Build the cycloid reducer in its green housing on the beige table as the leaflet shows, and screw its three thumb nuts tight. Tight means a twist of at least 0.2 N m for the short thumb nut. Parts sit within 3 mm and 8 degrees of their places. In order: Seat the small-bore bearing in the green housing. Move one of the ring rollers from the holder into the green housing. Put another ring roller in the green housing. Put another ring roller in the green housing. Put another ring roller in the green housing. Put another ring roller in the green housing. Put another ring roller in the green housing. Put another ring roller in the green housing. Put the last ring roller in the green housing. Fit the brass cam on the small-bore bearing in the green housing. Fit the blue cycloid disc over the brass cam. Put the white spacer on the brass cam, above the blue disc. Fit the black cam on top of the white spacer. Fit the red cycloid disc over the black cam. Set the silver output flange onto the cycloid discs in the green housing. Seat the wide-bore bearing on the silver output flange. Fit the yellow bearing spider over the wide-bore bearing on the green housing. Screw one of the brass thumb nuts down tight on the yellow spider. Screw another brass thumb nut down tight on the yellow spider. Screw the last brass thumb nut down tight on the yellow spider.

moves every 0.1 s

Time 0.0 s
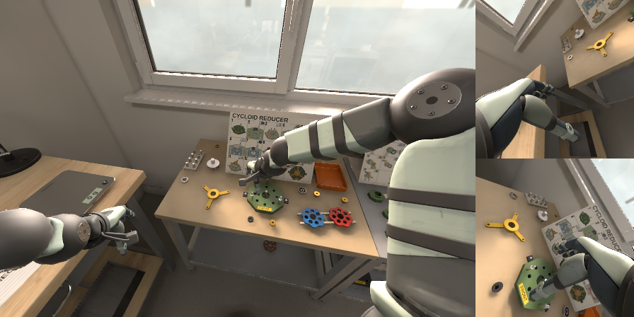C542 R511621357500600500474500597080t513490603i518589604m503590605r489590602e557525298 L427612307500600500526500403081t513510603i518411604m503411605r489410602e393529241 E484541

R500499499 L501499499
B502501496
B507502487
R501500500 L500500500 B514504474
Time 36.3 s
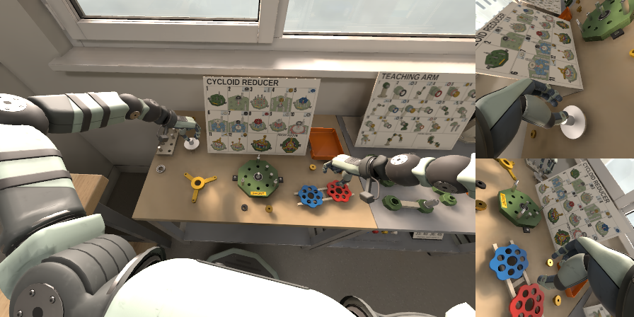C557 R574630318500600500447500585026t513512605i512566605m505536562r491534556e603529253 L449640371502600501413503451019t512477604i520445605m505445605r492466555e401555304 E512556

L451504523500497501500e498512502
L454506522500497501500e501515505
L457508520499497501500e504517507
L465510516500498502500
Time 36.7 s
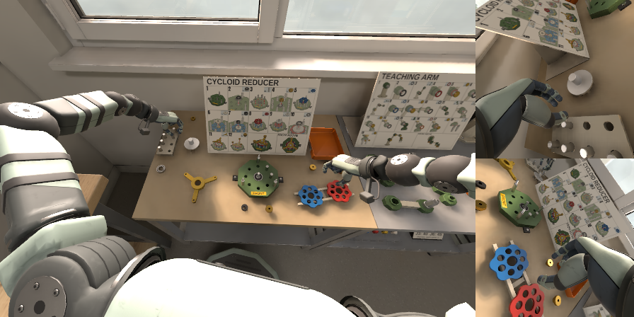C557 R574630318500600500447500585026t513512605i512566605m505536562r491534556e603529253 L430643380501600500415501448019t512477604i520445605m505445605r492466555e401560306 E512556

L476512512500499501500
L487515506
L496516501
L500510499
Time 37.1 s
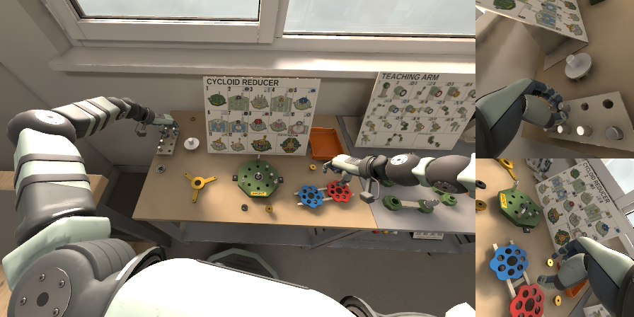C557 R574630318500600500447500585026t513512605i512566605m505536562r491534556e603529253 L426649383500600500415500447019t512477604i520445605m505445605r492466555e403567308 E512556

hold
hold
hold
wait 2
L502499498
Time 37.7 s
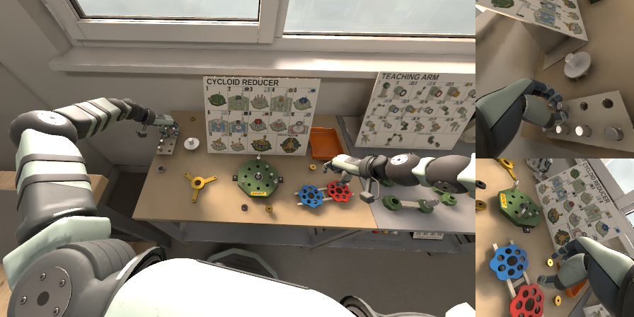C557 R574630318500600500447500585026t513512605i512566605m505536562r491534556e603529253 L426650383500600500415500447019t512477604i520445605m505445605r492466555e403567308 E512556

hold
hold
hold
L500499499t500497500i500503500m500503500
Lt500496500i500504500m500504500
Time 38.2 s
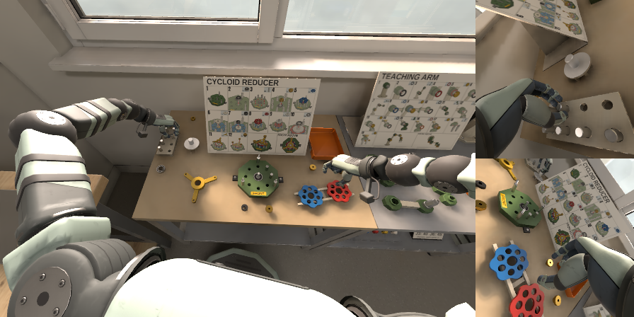C557 R574630318500600500447500585026t513512605i512566605m505536562r491534556e603529253 L426650382500600500415500447016t513475604i520446605m505446605r492466555e403567308 E512556

Lt500496500i500504500m500504500
Lt500496500i500504500m500504500
Lt500497500i500504500m500504500
Lt500497500i500504500m500504500
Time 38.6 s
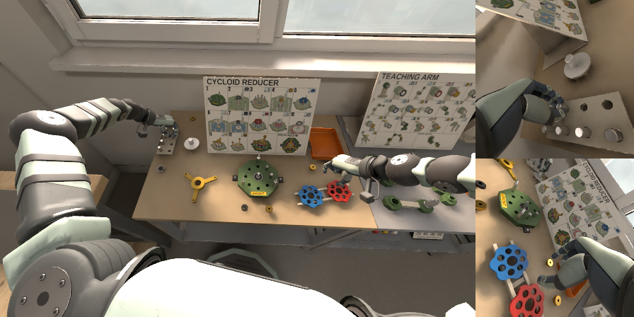C557 R574630318500600500447500585026t513512605i512566605m505536562r491534556e603529253 L426650383500600500415500447008t513471604i520451605m505451605r492466555e403567308 E512556

Lt500496500i500505500m500505500
Lt500501500m500505500
Lt500497499i499501499m500501499
Lt501491497i499502498m500501498r500500499
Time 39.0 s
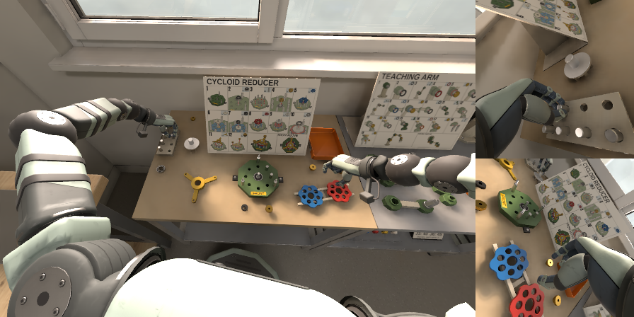C557 R574630318500600500447500585026t513512605i512566605m505536562r491534556e603529253 L426650383500600500415500447006t512472605i520453605m505454605r492466555e403567308 E512556

Lt501486495i499503498m500502497r500500497
Lt501488496m500504498
L500494499t501490497i499505498m500505498
L500486499t501491497r500500498
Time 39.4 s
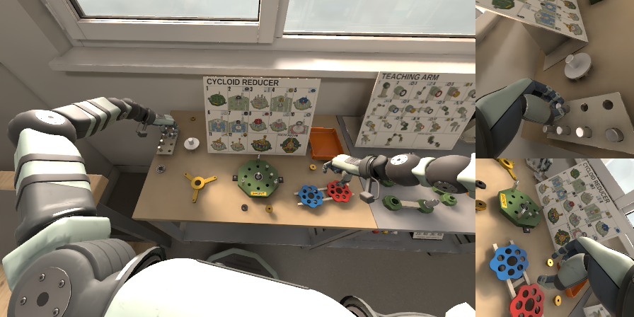C557 R574630318500600500447500585026t513512605i512566605m505536562r491534556e603529253 L426648383500600500415500447004t513469604i520453605m505453605r492466552e403567308 E512556

L506478496500502500500i498506498r500500498
L518475492500506500500r500500498
L529475487500510500500
L538476483500515500500r500500498
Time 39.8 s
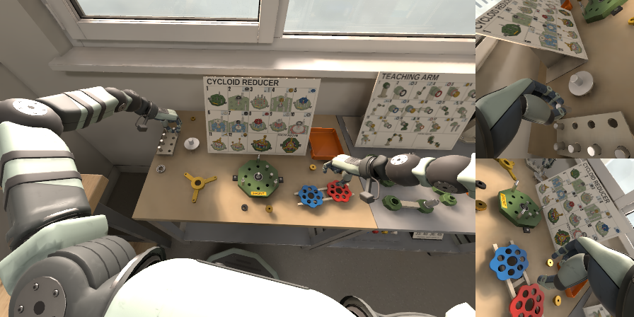C557 R574630318500600500447500585026t513512605i512566605m505536562r491534556e603529253 L434639379500600500410501457004t513469604i520453605m505453605r492466550e403559307 E512556

L543478481500518500500
L546480481500518500500
L546482480500518500500r500499498
L547484480500518500500e517489507
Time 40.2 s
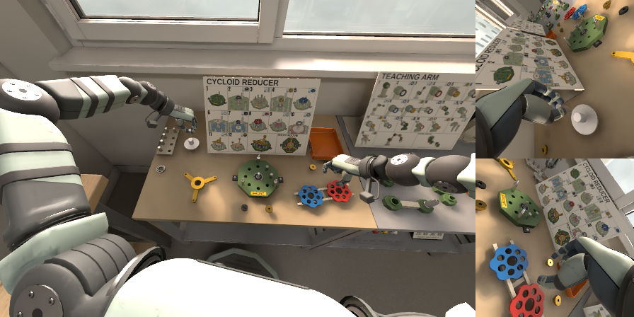C557 R574630318500600500447500585026t513512605i512566605m505536562r491534556e603529253 L453631371500600501402500482004t513469604i520453605m505453605r492465548e408551308 E512556

L547486480499518500500
L547487480499518500500
L547488480500519500500r500499499
L548490479500519499500
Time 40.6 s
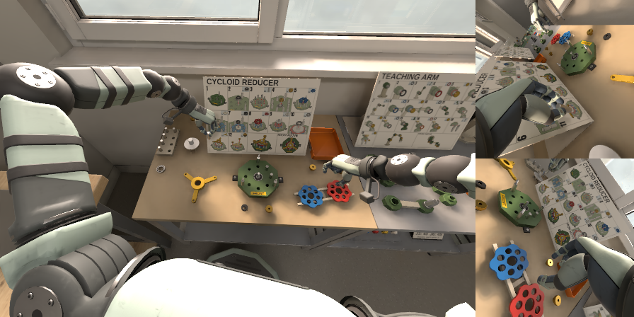C557 R574630318500600500447500585026t513512605i512566605m505536562r491534556e603529253 L473626363500600500400500509004t513469604i520453605m505453605r492464547e417546311 E512556

L548492479500518499500
L548494479500518500500
L548497479500518500500
L548501479500518500500
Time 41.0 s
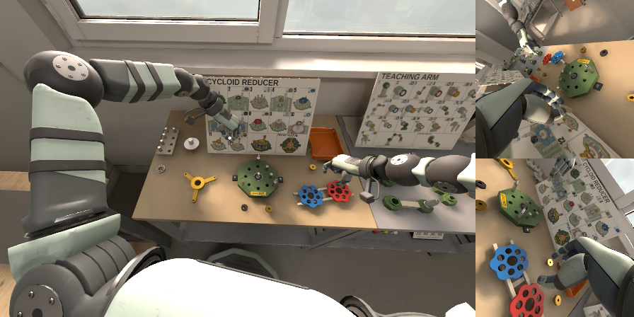C557 R574630318500600500447500585026t513512605i512566605m505536562r491534556e602529253 L494624354500600500406500535004t513469604i520453605m505453605r492464546e429544314 E512556

L547506480500518499500
L546510480500518499500
L542518482500518500500
L536526484500518500500
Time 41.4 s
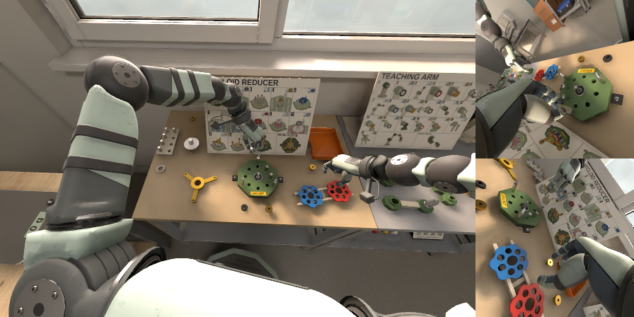C557 R574630318500600500447500585026t513512605i512566605m505536562r491534556e602529253 L512630346500600500419500558004t513469604i520453605m505453605r492464546e446547318 E512556

L526531488500515500500
L515531492500510499500
L506526496501505499500
L501519498
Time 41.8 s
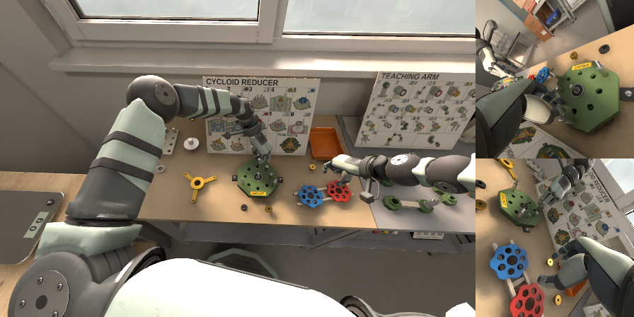C557 R574630318500600500447500585026t513512605i512566605m505536562r491534556e602529253 L518643343500600500427500569004t513469604i520453605m505453605r492464546e457557319 E512556

L499510498
L499504499
hold
hold
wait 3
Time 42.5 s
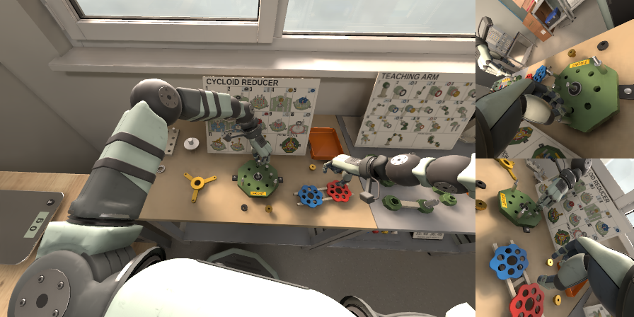C557 R574630318500600500447500585026t513512605i512566605m505536562r491534556e602529253 L519645343501600500427500568004t513469604i520453605m505453605r492464546e458558320 E512556

L497499499
hold
hold
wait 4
L499500500499500499500
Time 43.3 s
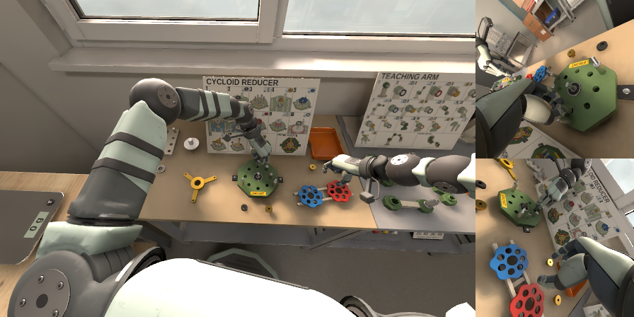C557 R574630318500600500447500585026t513512605i512566605m505536562r491534556e602529253 L518645343501600500427500568004t513469604i520453605m505453605r492464546e457558320 E512556

L499501500497500497500
L498502500496500496500
L498502500498500497500i499505498
L498502499
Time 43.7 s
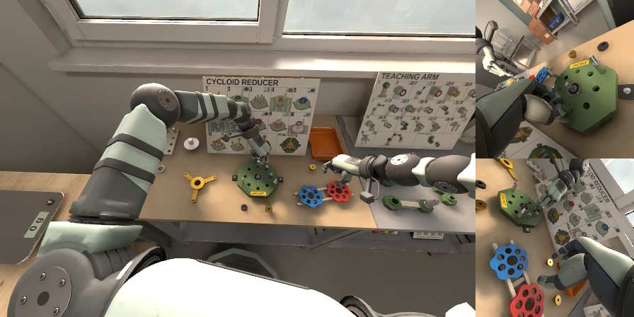C557 R574630318500600500447500585026t513512605i512566605m505536562r491534556e602529253 L518646344505600496427506568004t513469604i520453605m505453605r492464546e456561321 E512556

L499502498
L499503498
L499504499
L499503500
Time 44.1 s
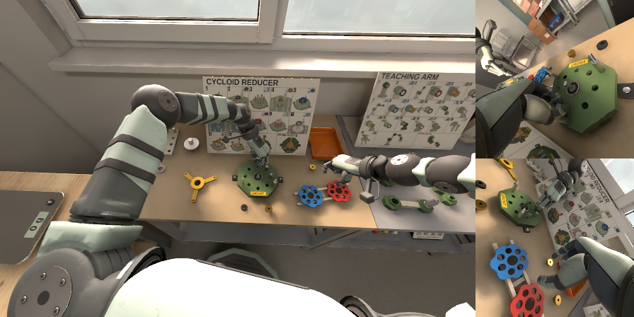C557 R574630318500600500447500585026t513512605i512566605m505536562r491534556e602529253 L518647344505600496427506568004t513469604i520452605m505453605r492464546e456562321 E512556

hold
hold
hold
Lt500496499i500502500m500503499
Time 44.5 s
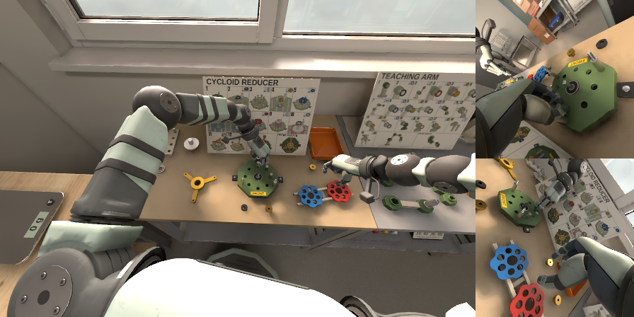C557 R574630318500600500447500585026t513512605i512566605m505536562r491534556e602529253 L518648344505600496427506568004t513469604i520452605m505453605r492464546e456563321 E512556

L499500499t501500500i500501500m500501500
Lt500501500i500499500m500499500
hold
Lt500501500i500499500m500498500
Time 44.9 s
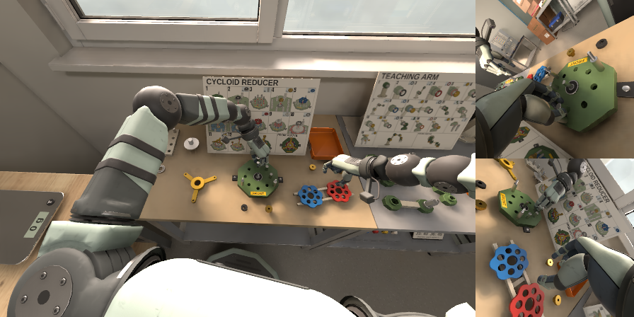C557 R574630318500600500447500585026t513512605i512566605m505536562r491534556e602529253 L518648344505600496427506568007t513471604i520451605m505452605r492464546e456563321 E512556

Li500499500
Lt500505500i500495500m500494500
Li500495500m500494500r500501504
Lr500503505
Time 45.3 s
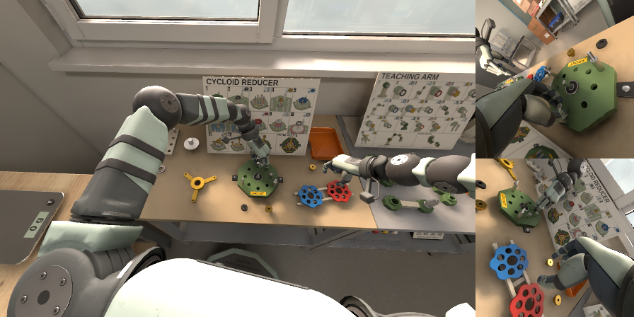C557 R574630318500600500447500585026t513512605i512566605m505536562r491534556e602529253 L518648344505600496427506568015t513475604i520447605m505447605r492464547e456563321 E512556

L499499499i500498500r500502506
L499494499r500501505
L499487499r500500504
L493480500500498500500
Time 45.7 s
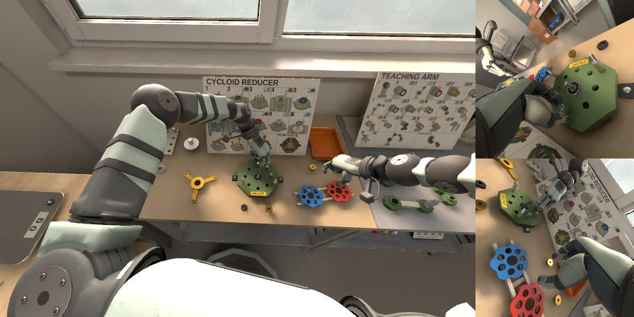C557 R574630318500600500447500585026t513512605i512566605m505536562r491534556e602529253 L518645344505600496427506568019t513476604i520445605m505445605r492467554e456561321 E512556

L482477502500495500500e478484499
L467478505500491500500
L454483508500487500500
L446489510500484501500
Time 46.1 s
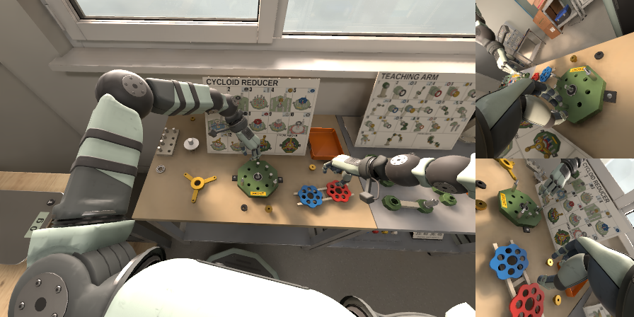C557 R574630318500600500447500585026t513512605i512566605m505536562r491534556e602529253 L506637346505600497419506559019t513476604i520445605m505445605r492467555e442553320 E512556

L444493510500483501500
L444496510501483501500
L444498510501483501500
L445499510500484501500e460501486
